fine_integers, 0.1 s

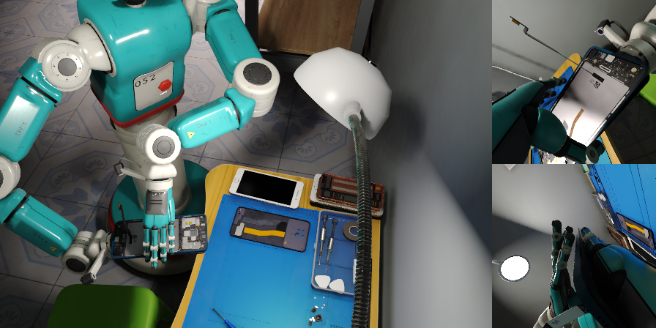R 369 -175 169, 29 37 88, 52 72 -47, 20, tips 37 68 49, 18 96 63, 3 101 67, -12 96 64, -27 82 56. L 357 -159 134, -3 -2 -100, -78 63 1, 63, tips 10 4 77, 16 -86 73, 3 -102 67, -11 -88 71, -24 -80 57. Camera 756 -271 782, -50 39 -77, 62 79 0
36880,-17454,16909,-4667,1656,-6168,2017,3726,6845,4901,1759,9579,6286,286,10124,6707,-1169,9606,6362,-2657,8185,5550,35733,-15892,13415,13453,-28018,60,6340,974,393,7725,1623,-8629,7264,273,-10188,6688,-1069,-8761,7134,-2424,-8046,5710

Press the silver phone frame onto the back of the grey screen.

36882,-17447,16946,-4658,1655,-6168,1947,3626,6845,4901,1759,9664,6233,252,10114,6729,-1171,9580,6398,-2657,8085,5550,35720,-15729,13339,13765,-28374,602,6340,979,382,7728,1632,-8591,7361,274,-10188,6728,-1075,-8774,7124,-2420,-8056,5699
